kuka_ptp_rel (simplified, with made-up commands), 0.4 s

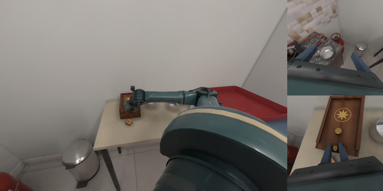R joints 35 76 -43 118 -138 67 62, 492 -408 88, 61 -21 -76, -32 -95 0, 22. L joints 67 130 -22 142 -77 56 15, 316 372 404, 86 11 -50, -11 -92 -38, 110. Torso joints 325. Base. Head -50 31. Camera 87 -69 496, 55 -66 -51, -77 -64 0

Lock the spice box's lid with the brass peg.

R: PTP_REL {A1 5.33, A2 0.95, A3 3.66, A4 2.01, A5 6.78, A6 6.63, A7 -3.57}
R: GRIP(60.3)
